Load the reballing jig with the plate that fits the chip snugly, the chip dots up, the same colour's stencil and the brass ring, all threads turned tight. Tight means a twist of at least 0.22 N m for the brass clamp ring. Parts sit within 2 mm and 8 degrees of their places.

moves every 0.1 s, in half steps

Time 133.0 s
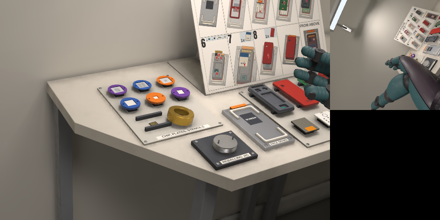C531 R552565386403485520519507598096t515488623i521606624m504606625r487607622l472604602e610494380

R501500502
B500504500
B500513500
R500500500 B500527500
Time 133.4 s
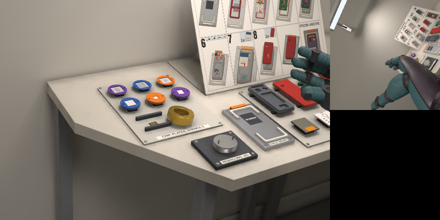C531 R550564385403485520519507598096t515488623i521606624m504606625r487607622l472604602e608494379

B500539500
B500548500
B500553500
B500555500
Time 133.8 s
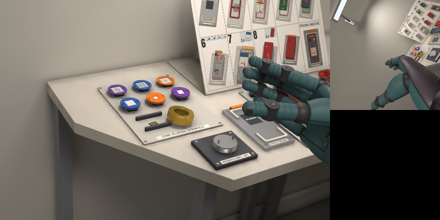C531 R531565374403485520519506598096t515488623i521606624m504606625r487607622l472604602e591494370

B500552500
B500546500
B500538500
B500527500
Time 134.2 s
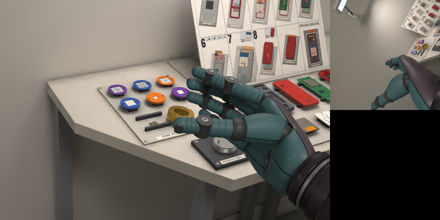C531 R514565365403485520520506598096t515488623i521606624m504606625r487607622l472604602e574494360

B500513500
hold
hold
hold
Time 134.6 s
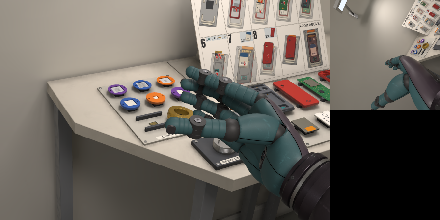C531 R513564364403485520519507598096t515488623i521606624m504606625r487607622l472604602e571493358

hold
hold
hold
hold
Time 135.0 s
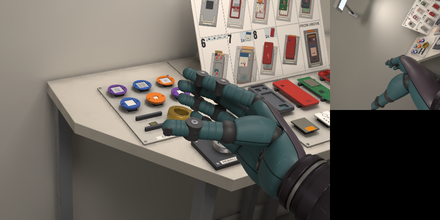C531 R513565364403485520520507598096t515488623i521606624m504606625r487607622l472604602e571494358

hold
hold
Ri501500500r500489501l500498501
Ri502500500m501500500r500458494l502476507
Ri502500500m502500500r502437467l506446496
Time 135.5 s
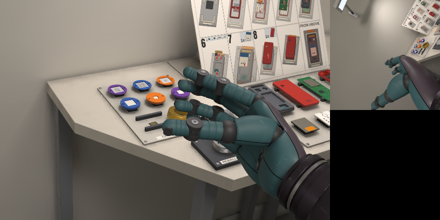C531 R513565364403485520519507598096t515488623i523605624m505606625r487574619l473587608e571494358

Rm502500500r503452448l507440468
Rl504464455
Rr501497481l501491466
Rl500501488
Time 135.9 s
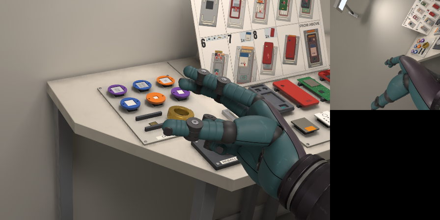C531 R513565364403485520520507598096t515488623i523606624m506606625r490539570l478538564e571494358

Rr500500495l501500495
R499500503r500501496l501501497
R494502506502500499500l500501497
R485504514502500496500
